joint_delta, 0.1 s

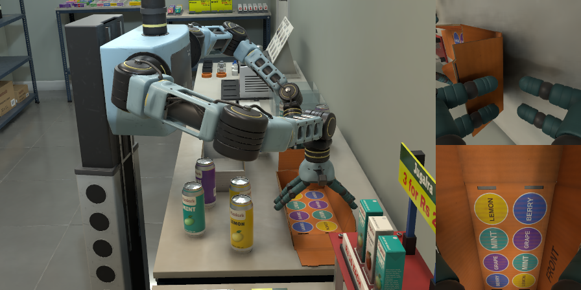R joints 78 30 -97 94 -102 78 55, 464 -88 47, 0 0 -100, -98 -19 0, 112, tips 19 -91 115, 19 96 111, -19 92 114, -19 -94 113. L joints 76 76 -108 113 -58 34 108, 405 188 54, 14 -69 -71, -14 69 -71, 20, tips 18 18 109, 19 -18 109, -19 -18 109, -19 18 109. Torso joints 683. Base. Camera 468 -1331 699, -18 91 -36, 98 18 -3

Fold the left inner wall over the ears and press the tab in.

R497504498504498498503499t500504503i500493506m500492506r500506505 L502460494495473476544499t500500500i500500500m500500500r500500500 B500500500
